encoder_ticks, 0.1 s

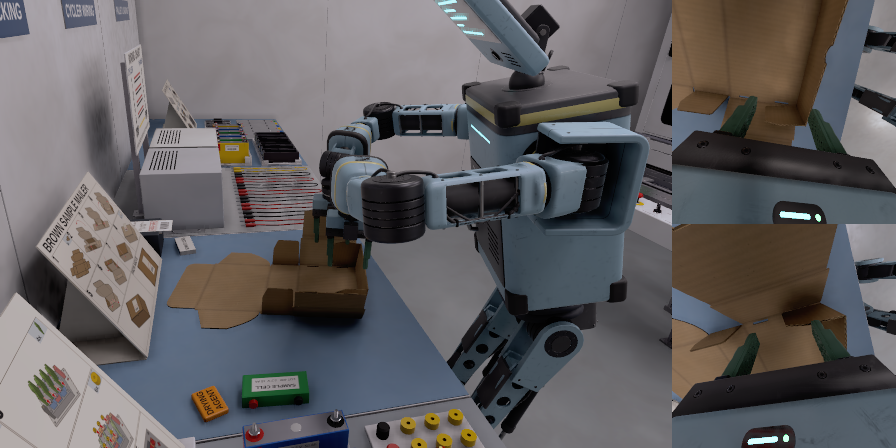R joints 96 31 -99 102 -99 79 -18, 443 -122 92, 0 -1 -100, -100 -1 0, 73. L joints 99 25 -99 109 82 -81 -5, 398 67 124, 1 0 -100, -100 1 -1, 72. Torso joints 491. Base. Camera 414 1043 647, 2 -92 -40, -100 -4 5
3142,2399,916,3203,917,2944,1842,73,3180,2331,922,3286,2980,1125,1986,72,491,0,0,2048

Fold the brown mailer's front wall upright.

3138,2400,911,3207,906,2938,1848,74,3157,2313,909,3334,2947,1127,2057,72,490,0,0,2048
